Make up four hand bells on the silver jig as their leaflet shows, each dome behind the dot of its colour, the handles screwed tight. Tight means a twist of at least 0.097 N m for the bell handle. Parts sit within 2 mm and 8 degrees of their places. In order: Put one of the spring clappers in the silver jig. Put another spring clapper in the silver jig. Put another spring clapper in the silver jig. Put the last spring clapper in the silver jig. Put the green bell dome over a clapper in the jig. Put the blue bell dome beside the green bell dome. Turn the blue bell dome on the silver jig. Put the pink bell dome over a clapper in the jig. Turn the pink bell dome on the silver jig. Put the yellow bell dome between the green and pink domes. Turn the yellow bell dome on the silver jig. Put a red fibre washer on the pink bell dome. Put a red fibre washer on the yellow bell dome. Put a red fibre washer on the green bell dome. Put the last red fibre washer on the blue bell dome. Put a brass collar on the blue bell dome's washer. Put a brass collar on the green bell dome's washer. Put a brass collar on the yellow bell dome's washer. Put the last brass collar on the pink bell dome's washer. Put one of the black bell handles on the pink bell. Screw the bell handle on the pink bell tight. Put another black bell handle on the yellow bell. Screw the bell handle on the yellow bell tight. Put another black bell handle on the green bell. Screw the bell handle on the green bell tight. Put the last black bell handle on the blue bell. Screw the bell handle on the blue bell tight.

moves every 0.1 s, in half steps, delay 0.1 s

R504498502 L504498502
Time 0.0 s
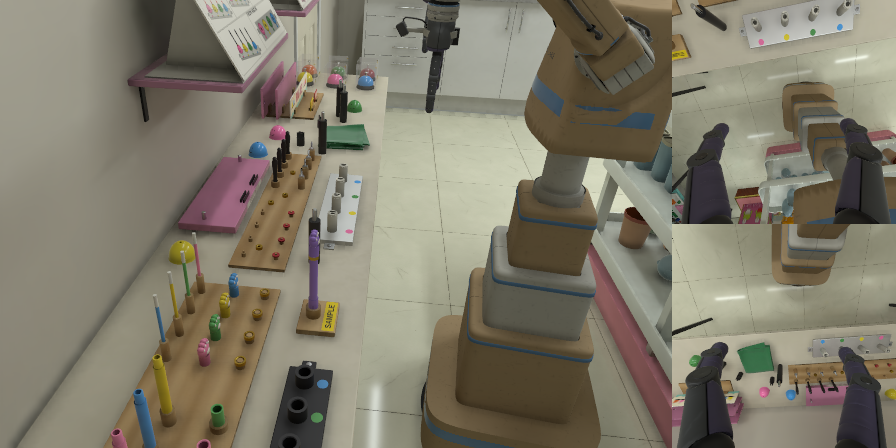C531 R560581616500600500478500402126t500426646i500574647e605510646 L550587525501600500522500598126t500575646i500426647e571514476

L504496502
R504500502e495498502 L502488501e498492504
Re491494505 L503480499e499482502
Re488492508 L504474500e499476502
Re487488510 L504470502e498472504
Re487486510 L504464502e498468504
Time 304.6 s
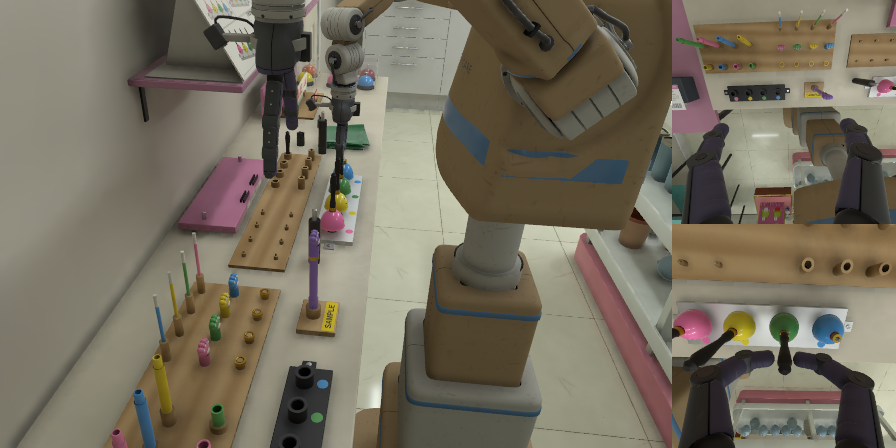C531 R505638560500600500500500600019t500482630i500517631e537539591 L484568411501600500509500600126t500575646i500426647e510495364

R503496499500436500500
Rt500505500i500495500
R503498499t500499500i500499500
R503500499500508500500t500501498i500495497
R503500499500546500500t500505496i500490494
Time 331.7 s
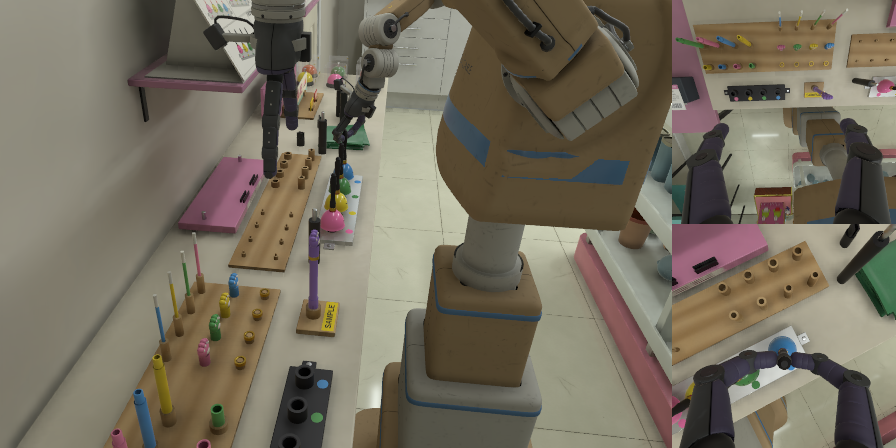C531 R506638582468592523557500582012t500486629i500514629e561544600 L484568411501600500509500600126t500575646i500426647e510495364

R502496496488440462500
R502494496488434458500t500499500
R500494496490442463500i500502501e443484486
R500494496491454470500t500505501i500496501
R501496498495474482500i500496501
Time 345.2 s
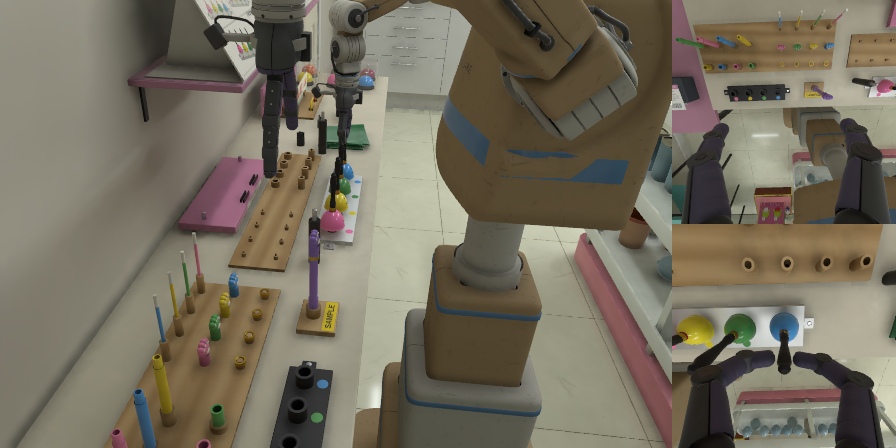C531 R507638581500600500517500599018t500483630i500517631e551541598 L484568411501600500509500600126t500575646i500426647e510495364

Rt500499500i500499500
R503498499500508500500t500502498i500494497
R503498499500546500500t500505496i500489493
R501498498500588500500t500508495i500487492
R503498497500606500500
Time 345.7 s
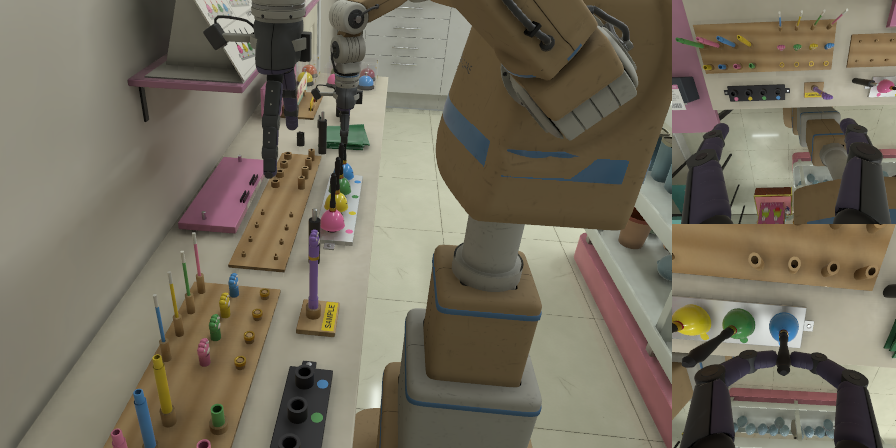C531 R507638581501600500514500599010t500486630i500512630e550541598 L484568411501600500509500600126t500575646i500426647e510495364

R502496496502610501500t500508496i500487494
R502496496502608501500
R502496496500610500500
R503496497500610500500
R503496497500610500500e494500499
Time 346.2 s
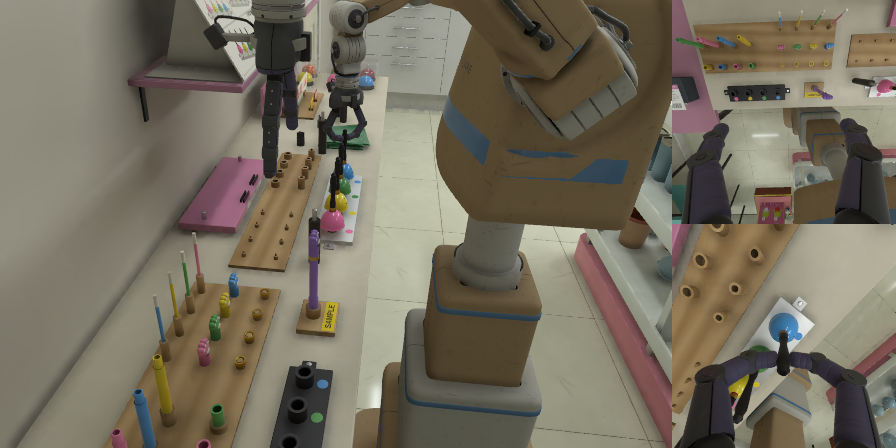C531 R507638581500600500592500539008t500487629i500512630e551543598 L484568411501600500509500600126t500575646i500426647e510495364

R501496498500608500500
R501496498500610500500
R502496496500608500500
R502496496500610500500
R501496498500608500500
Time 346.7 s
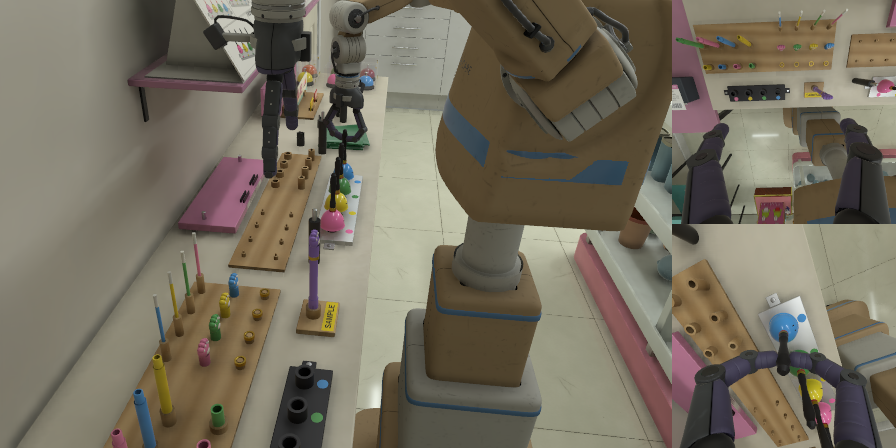C531 R507638581500600500586500448008t500487629i500512630e552544598 L484568411501600500509500600126t500575646i500426647e511495364

R501496498500610500500e496502498
R503498497500610500500
R502496496500610500500
R503496499500610500500
R501496498500612500500
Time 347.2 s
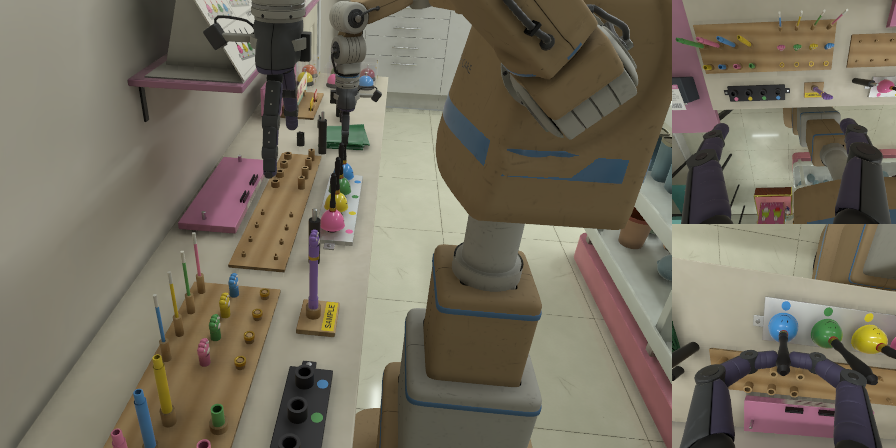C531 R507638581500600500489500401008t500487629i500512630e552545598 L484568411501600500509500600126t500575646i500426647e510495364

R501496498500610500500e496500498
R501496498500610500500
R501496498500610500500
R503496497500610500500
R503496497500612500500
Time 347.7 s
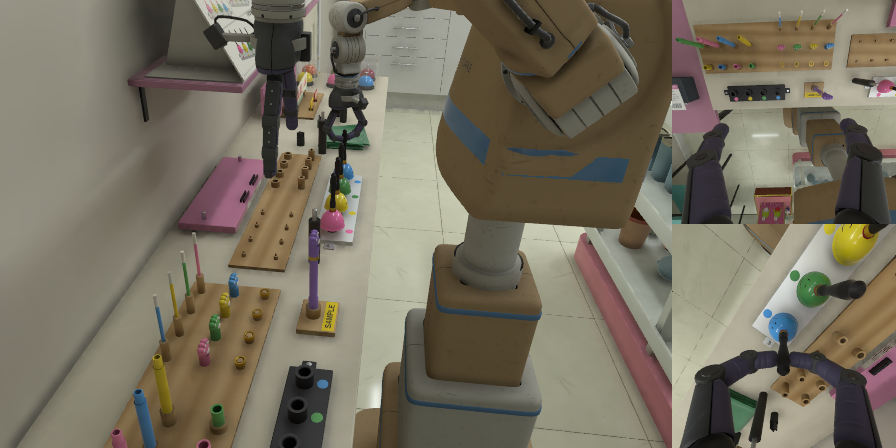C531 R507638581500600500408500460008t500487629i500511630e552546598 L484568411501600500509500600126t500575646i500426647e510494364

R503498499500612500500e492500499
R503496499500608500500
R503496499500602500500
R503496499500564500500
hold
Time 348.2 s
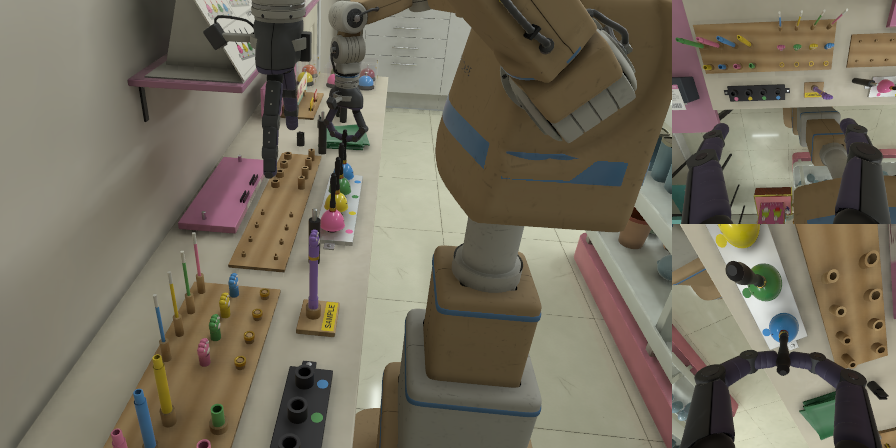C531 R507638581500600500419500558008t500487629i500511630e552547598 L484568411501600500509500600126t500575646i500426647e511495364

R502496496
hold
hold
hold
R502494496500502500500t500504498i500493497
Rt500500501i500499500
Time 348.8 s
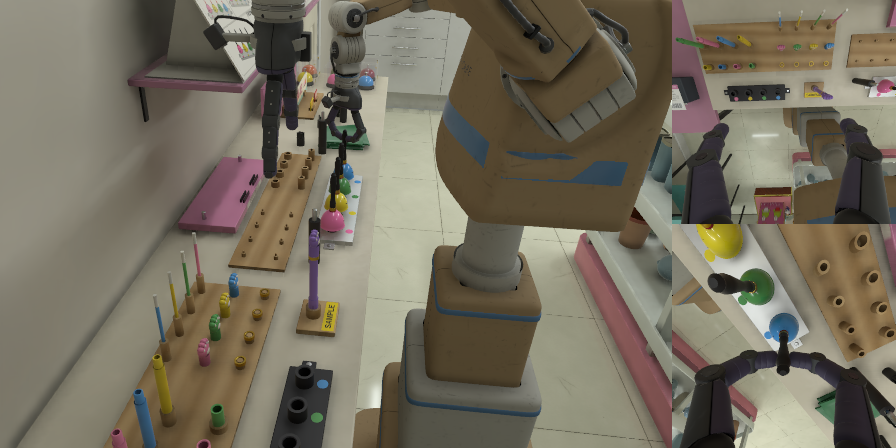C531 R507638581500600500424500565009t500487629i500511630e552547598 L484568411501600500509500600126t500575646i500426647e511495364

Rt500498500i500502500
R503496499502492501500t500496499i500504499
R503496499502454501500t500496499
R503496497500414500500
R503498497500394500500t500499500i500502500
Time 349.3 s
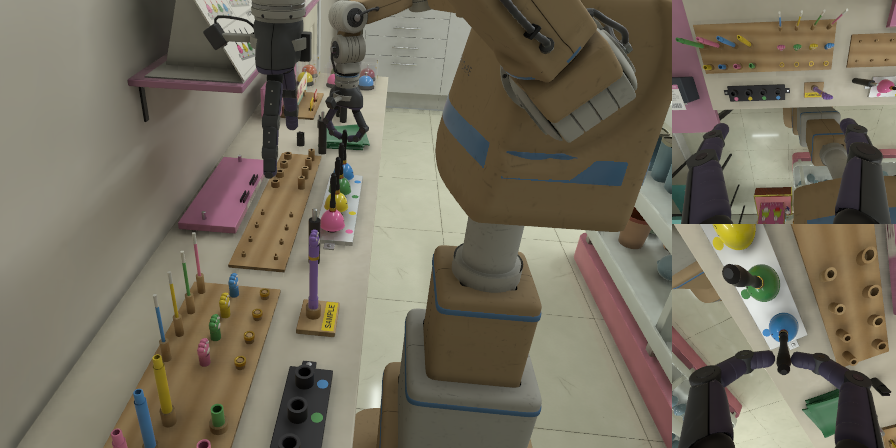C531 R507638581500600501411500546017t500482630i500515630e552547598 L484568411501600500509500600126t500575646i500426647e511495364

R501498498500390500500t500501500e496494498
R501496498500390500500
R502496496500390500500
R503498497500390500500
R503496499500390500500i500501500
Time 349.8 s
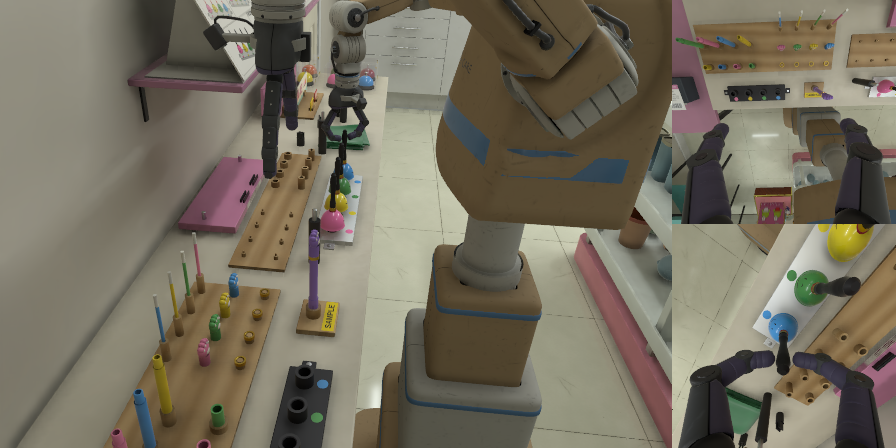C531 R507638581500600500415500447018t500482630i500517630e552546598 L483568411501600500509500600126t500575646i500426647e510495364

R503496499500390500500e490494498
R503496499500390500500
R502496496500388500500
R502496496502392501500
R501496498502392501500
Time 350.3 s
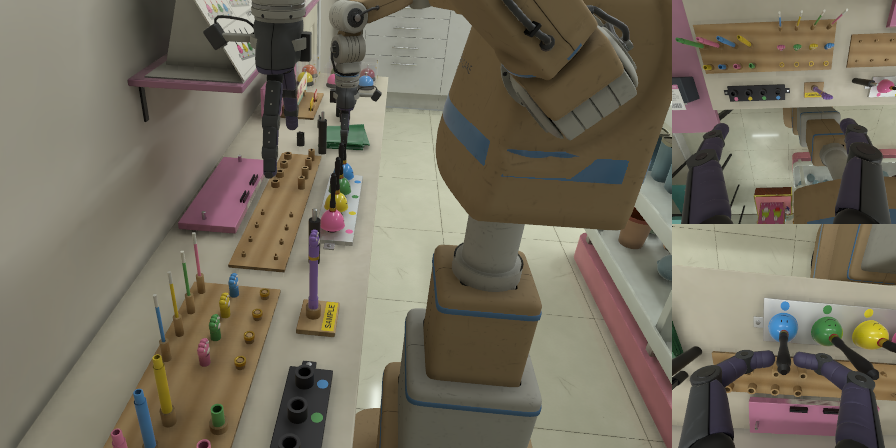C531 R507638581500600499505499400019t500482630i500518630e552545598 L484568411501600500509500600126t500575646i500426647e510495364

R503498499500392500500e490490498
R503498497500388500500
R502496496500390500500
R503496499500388500500
R501496498500390500500
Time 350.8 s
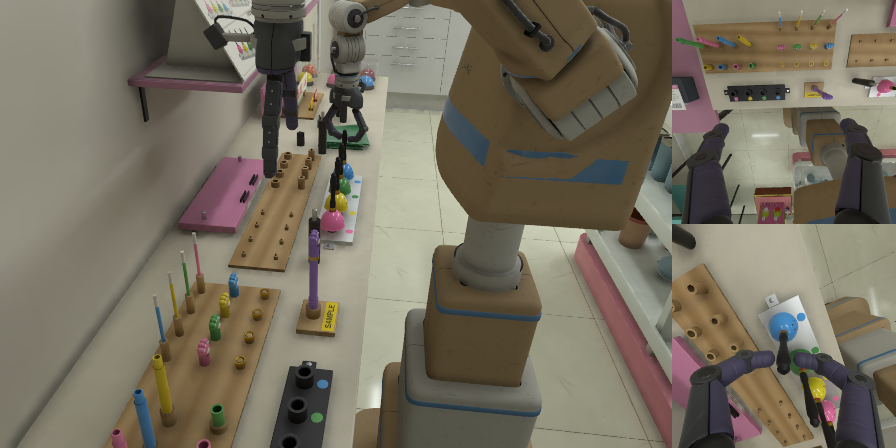C531 R507638581501600499588499453019t500482630i500518630e551543598 L484568411501600500509500600126t500575646i500426647e510495364

R501496498502390501500
R502496496501390503500
R503496497499390502500e494492499
R503496499500390500500
R501496498500390500500
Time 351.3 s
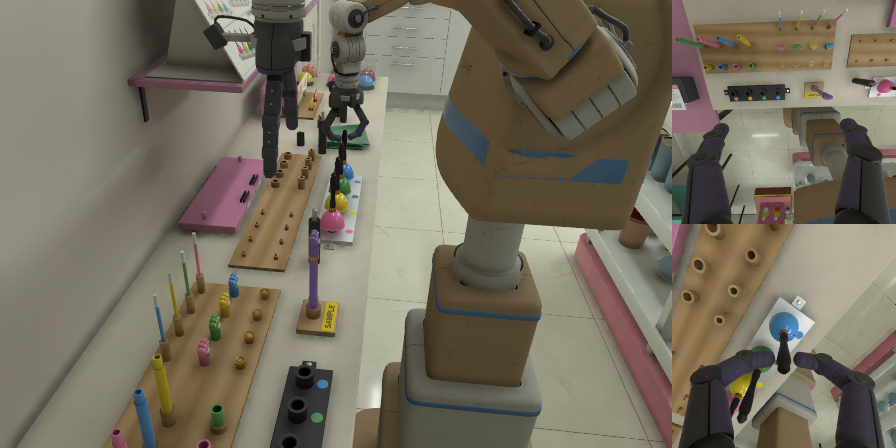C531 R507638581500600500585500553019t500482630i500518630e551542598 L484568411501600500509500600126t500575646i500426647e510495364

R503498497500388500500
R503496499500392500500
R503496499500398500500t500505500i500495500
R503498499500440500500
R503498499500478500500
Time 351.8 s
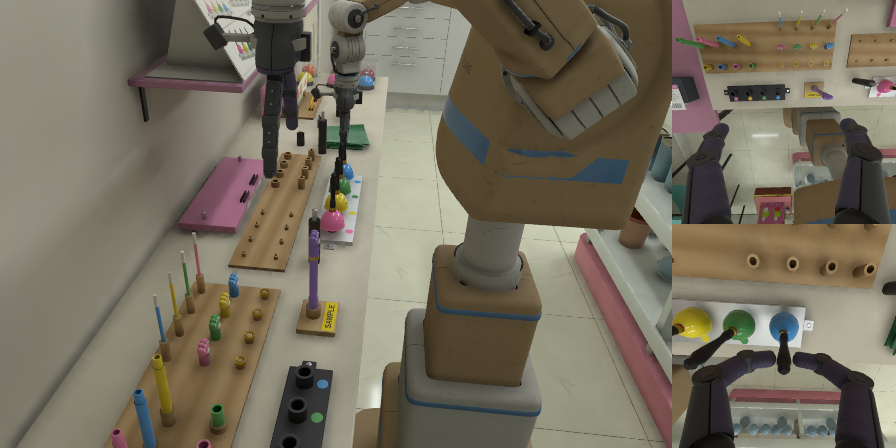C531 R507638581501600500503500600014t500485630i500516630e550541598 L484568411501600500509500600126t500575646i500426647e510495364

Rt500498500i500499500
R502498496500508500500t500501498i500495497
R502498496500548500500t500505496i500490494
R503498499502588501500t500508496i500488493e498498499
R503498499502606501500
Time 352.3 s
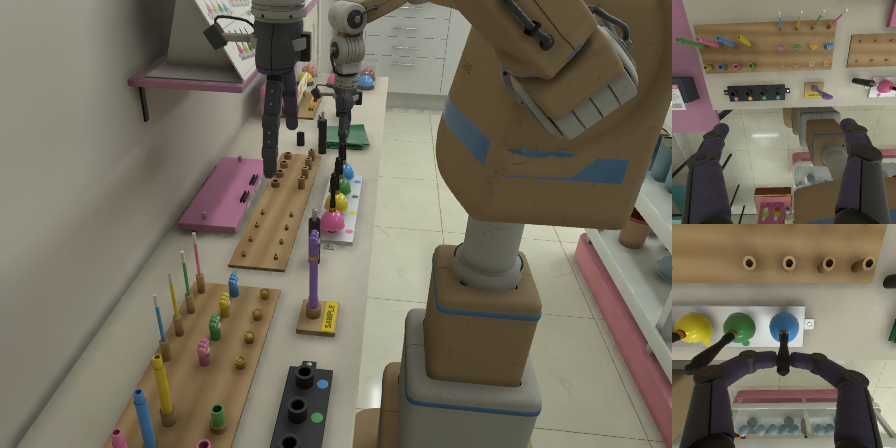C531 R507638581501600500524500597010t500486628i500512629e550542597 L484568411501600500509500600126t500575646i500426647e510495364

R502496496500608500500t500508497i500489495
R503496497500610500500
R503496497500612500500i500488494
R502496496500610500500
R501498498502610501500e498498499
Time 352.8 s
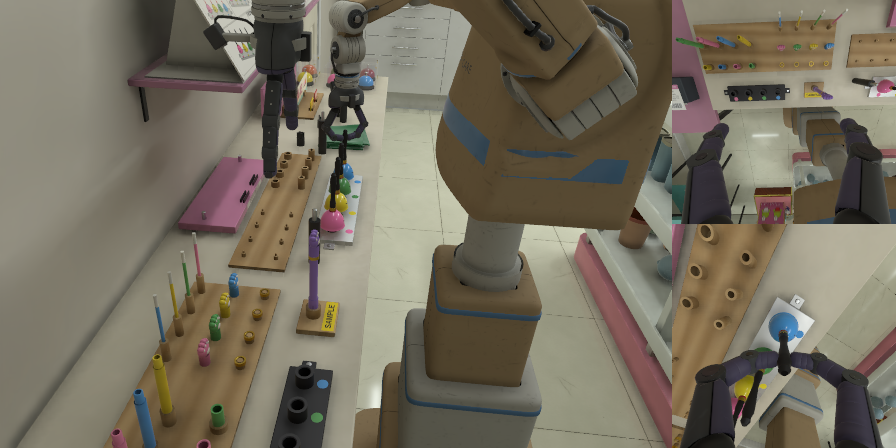C531 R507638581501600500592500539009t500487629i500512630e551543598 L484568411501600500509500600126t500575646i500426647e510495364

R501498498502610501500
R502496496500608500500
R503496497500612500500
R501496498500610500500
R502498496500610500500
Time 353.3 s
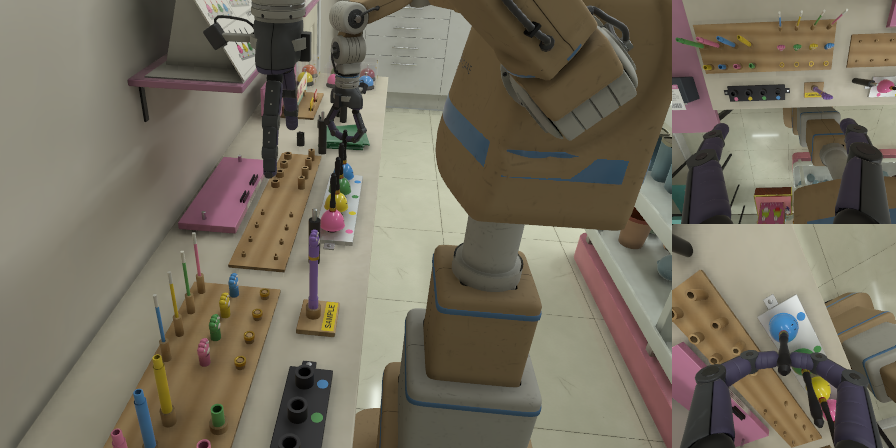C531 R507638581500600500573500432009t500487629i500512630e552544598 L484568411501600500509500600126t500575646i500426647e510495364

R502496496500612500500
R501496498500608500500e498498499
R503498499500610500500
R502496496500610500500
R502496496500610500500
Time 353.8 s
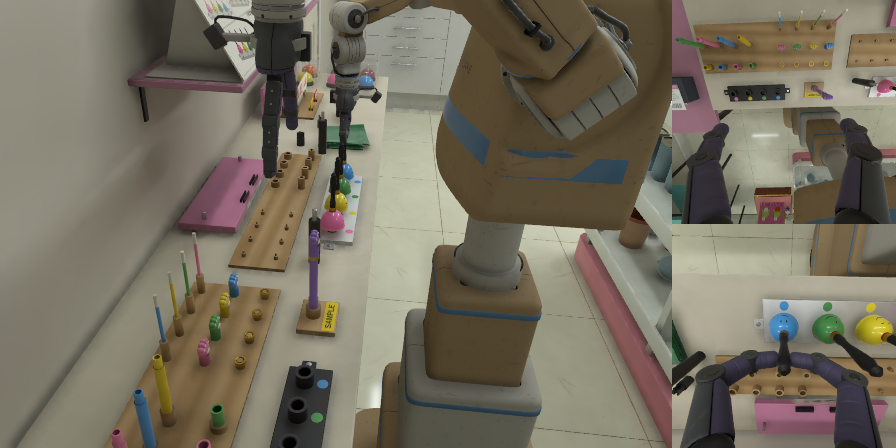C531 R507638581500600500478500403009t500487629i500512630e552545598 L484568411501600500509500600126t500575646i500426647e510495364

R501496498500612500500
R503496499500610500500
R503496499500608500500
R501496498500608500500e498498499
R501496498499610502500
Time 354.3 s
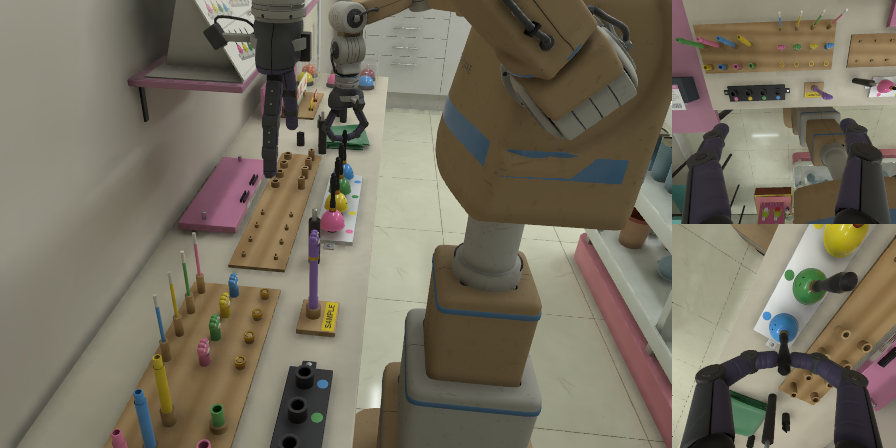C531 R507638581500600500404500471009t500487629i500512630e552546598 L484568411501600500509500600126t500575646i500426647e510495364

R503498499500608500500
R503498497500610500500
R502496496500604500500
R503496499500564500500
R503496499500520500500
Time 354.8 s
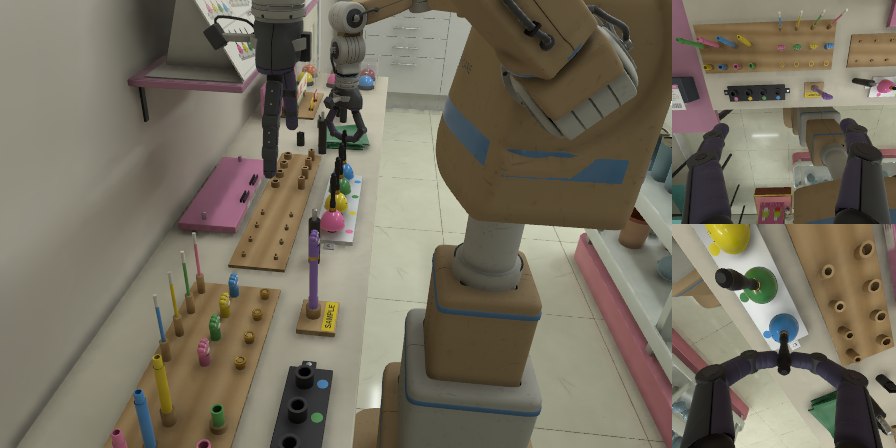C531 R507638581500600500422500563009t500487629i500512630e552547598 L484568411501600500509500600126t500575646i500426647e510495364

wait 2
Rt500504498i500493497
R502494496502500501500t500500501i500499500
Rt500498500i500502500
R503496497500492500500t500496499i500504499
R503498497500454500500t500497499i500503499
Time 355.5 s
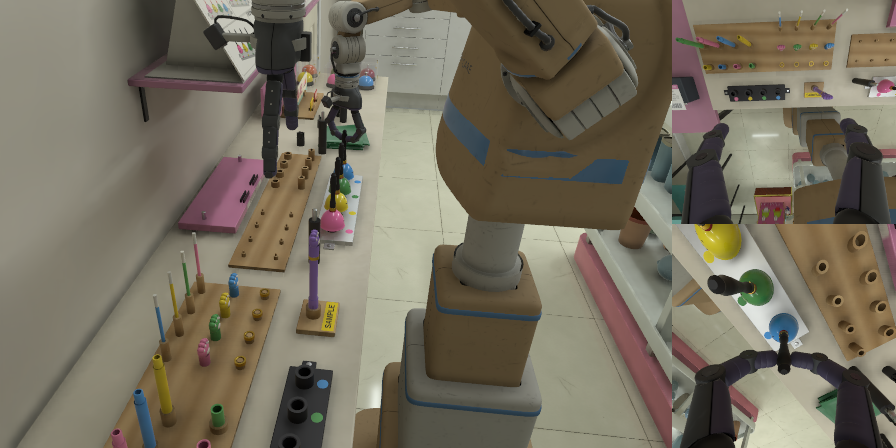C531 R507638581500600500425500566011t500486630i500513631e552547598 L484568411501600500509500600126t500575646i500426647e510495364

R503498499500416500500e492490499
R501496498500398500500
R501494498500394500500t500499501i500501501
R503496497500396500500
R503498497500396500500
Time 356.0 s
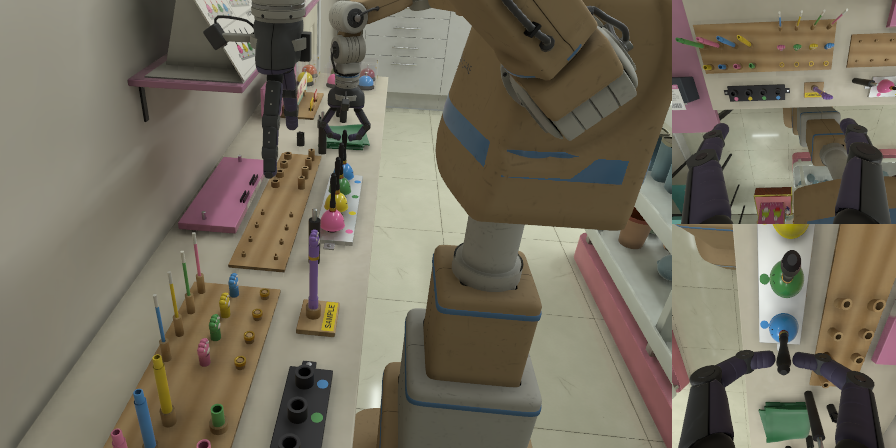C531 R507638581500600500400500498018t500483629i500517630e552546598 L484568411501600500509500600126t500575646i500426647e510495364

R501498498500396500500
R501496498500396500500
R501496498500394500500
R503496499500394500500
R502496496500394500500e496492498
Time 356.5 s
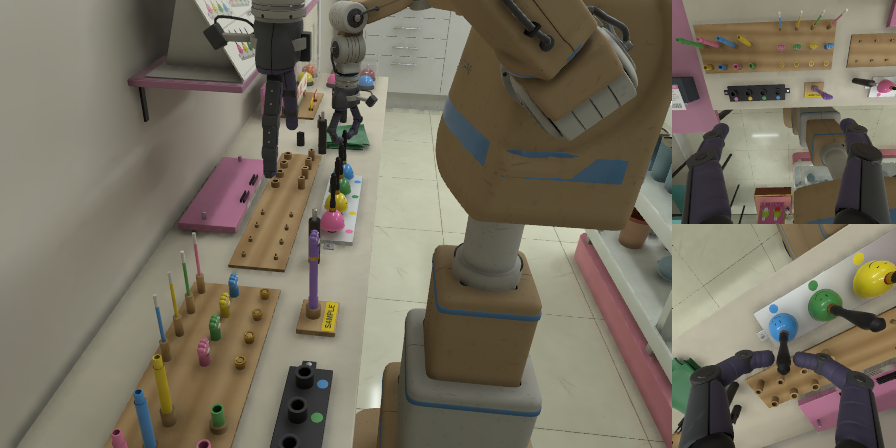C531 R507638581500600500447500415019t500482630i500517631e552546598 L484568411501600500509500600126t500575646i500426647e510495364

R502496496500394500500
R502498496500396500500
R503498499500394500500
R503496499499396502500
R503496497501394503500e494492499
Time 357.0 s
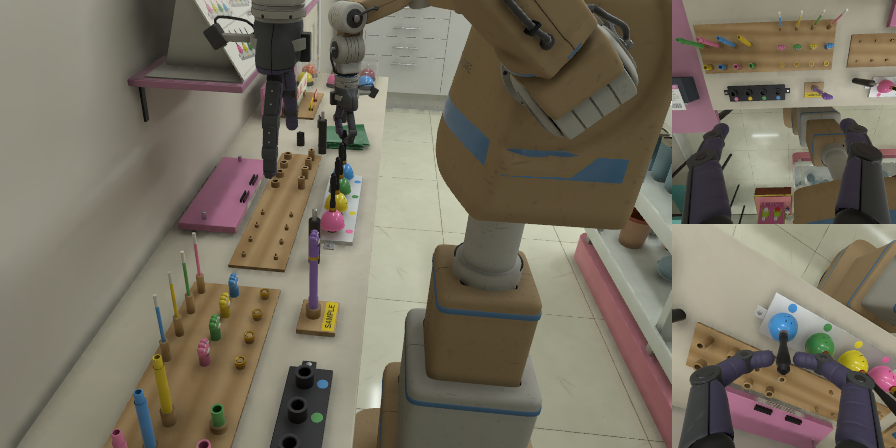C531 R507638581501600499543499410019t500482630i500517631e552545598 L484568411501600500509500600126t500575646i500426647e510495364

R503496497502396501500
R501496498500396500500
R501496498500396500500
R501496498502396501500
R503498497502396501500
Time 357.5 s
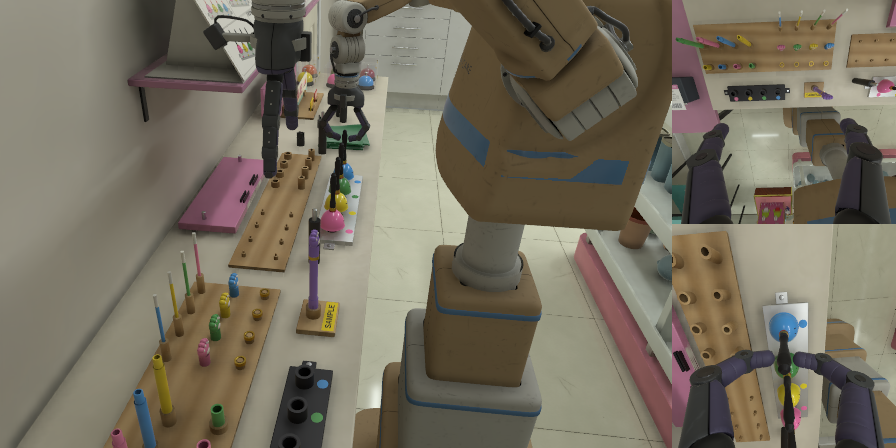C531 R507638581501600499599499488019t500482630i500517631e551543598 L484568411501600500509500600126t500575646i500426647e510495364

R503498497500394500500e490492498
R501496498500394500500
R501494498500396500500
R503496497500396500500
R503498497500396500500
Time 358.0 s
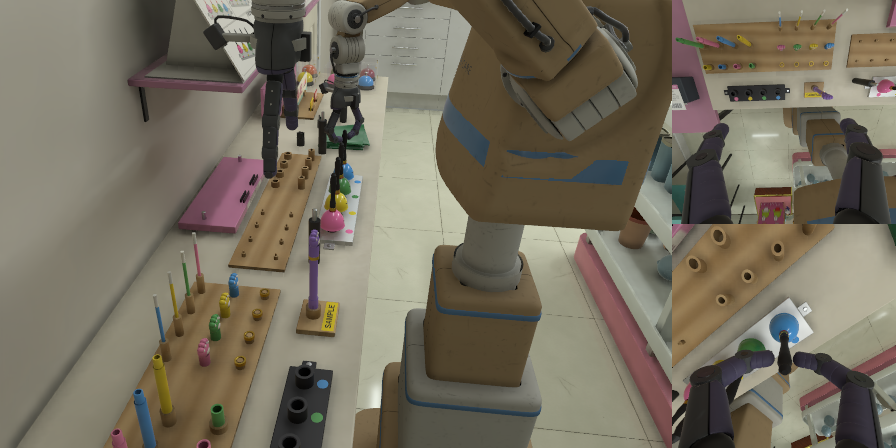C531 R507638581501600500564499577019t500482630i500517631e550542597 L484568411501600500509500600126t500575646i500426647e511495364

R503498499500396500500
R501496498500402500500t500506500i500495500e497492497
R501496498500442500500
R503498499500478500500i500495500
Rt500499499i500499499
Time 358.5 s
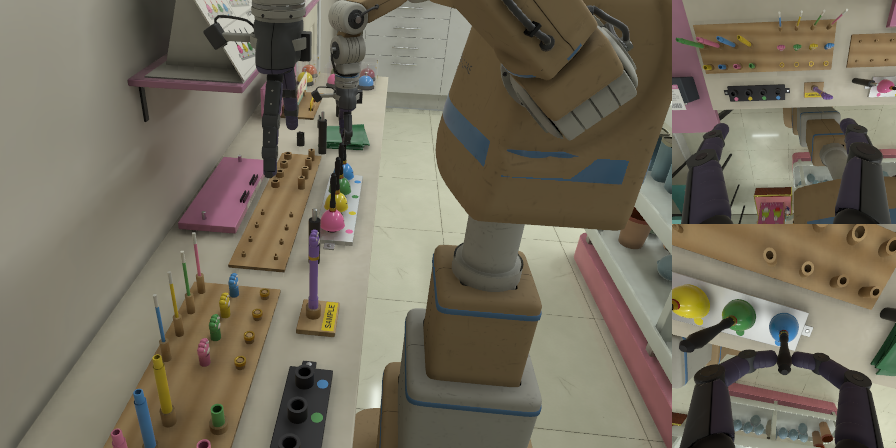C531 R507638581500600501483499599012t500486630i500514631e550541597 L484568411501600500509500600126t500575646i500426647e510495364

R503498499t500504496i500490494
Rt500510493i500482489
R501498498500508500500t500514491i500478485
R502496496500546500500i500480487
R502496496500586500500t500514492i500479487
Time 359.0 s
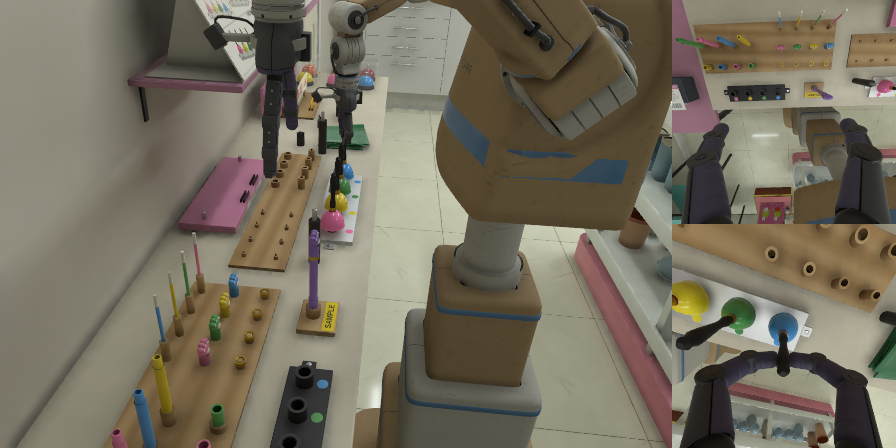C531 R507639581501600501484500599008t500487628i500512629e550541597 L484568411501600500509500600126t500575646i500426647e510495364

R502496496499606502500i500479486
R503496497500608500500
R503496497500608500500i500478486e494500499
R502496496502606501500
R502496496502608501500
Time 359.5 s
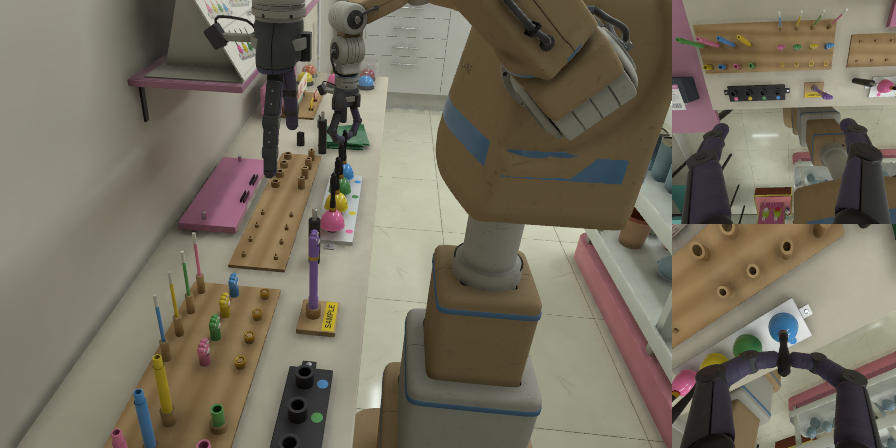C531 R507639581501600500570500572008t500488629i500512629e550542598 L484568411501600500509500600126t500575646i500426647e510495364

R501496498500608500500
R501496498500610500500
R503498497500608500500
R503498497500610500500
R501496498500606500500e498500499
